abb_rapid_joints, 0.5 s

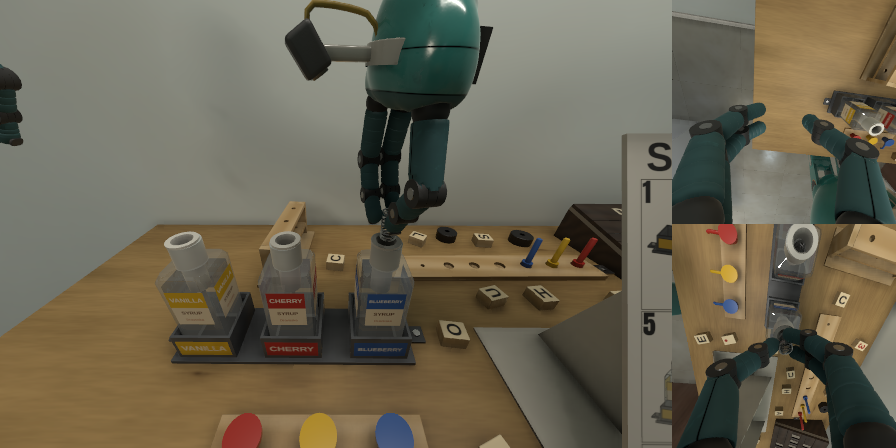R joints 111 48 -91 116 96 -71 78, 386 -50 194, 6 2 -100, 98 20 6, 6, tips 0 -13 145, 12 7 146, -12 13 146. L joints 98 90 -82 105 -76 86 -50, 440 367 258, 0 0 -100, 8 -100 0, 40, tips 0 29 145, 12 -28 147, -12 -28 146. Torso joints 471. Base. Head 0 30. Camera 198 0 287, 87 0 -50, 0 -100 0
T_ROB_R: MoveAbsJ [110.5,48.3,-91.5,116.3,96.1,-71.3,77.7], vmax, fine, tool0;
T_ROB_R: g_MoveTo 6.0;
T_ROB_R: Set_thumb [0.0,-13.5,145.0];
T_ROB_R: Set_index [11.5,6.8,146.4];
T_ROB_R: Set_middle [-11.5,12.5,146.5];
T_ROB_L: MoveAbsJ [98.4,89.9,-82.3,104.5,-75.5,85.6,-50.3], vmax, fine, tool0;
T_ROB_L: g_MoveTo 40.0;
T_ROB_L: Set_thumb [0.0,29.1,145.4];
T_ROB_L: Set_index [11.5,-28.0,146.7];
T_ROB_L: Set_middle [-11.5,-28.1,146.5];
Set_torso [471.0];
Set_base [0.0,0.0,0.0];
Set_head [0.0,29.8];

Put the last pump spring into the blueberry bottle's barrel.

T_ROB_R: MoveAbsJ [109.4,47.6,-92.2,116.2,94.3,-70.5,78.3], vmax, fine, tool0;
T_ROB_R: g_MoveTo 0.0;
T_ROB_R: Set_thumb [0.0,-10.0,143.8];
T_ROB_R: Set_index [11.5,5.6,145.3];
T_ROB_R: Set_middle [-11.5,7.8,144.7];
T_ROB_L: g_MoveTo 40.4;
T_ROB_L: Set_thumb [0.0,29.2,145.3];
T_ROB_L: Set_index [11.5,-28.3,146.8];
T_ROB_L: Set_middle [-11.5,-28.7,146.4];
Set_head [-0.1,29.8];
